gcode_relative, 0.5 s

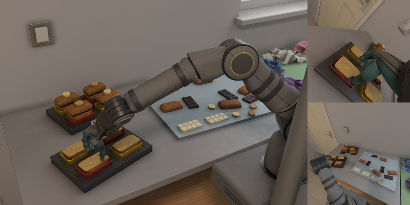R 345 488 77, 0 0 -100, 95 32 0, 50, tips 12 9 105, 18 70 105, 3 71 106. Base. Camera -397 692 693, 76 -41 -51, -47 -88 1

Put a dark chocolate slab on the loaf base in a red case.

G91 G1 X24.9 Y-109.2 Z14.7 A0.1 B-0.1 C0.5 S50.7
M100 (thumb) 0.1 -0.4 0.0
M100 (index) 0.0 0.3 0.0
